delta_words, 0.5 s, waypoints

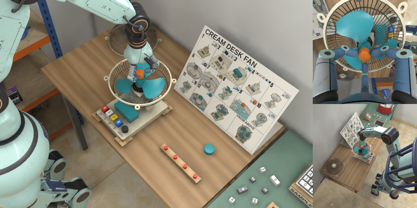R -60 959 820, 0 100 0, -99 0 -11, 37, tips 0 -27 133, 23 13 132, -23 14 133. Base. Camera 1168, 0 81 58, 100 0 0

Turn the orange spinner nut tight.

R right 0 cw 3 close 14t500506500i493497500m507495499 B500500500
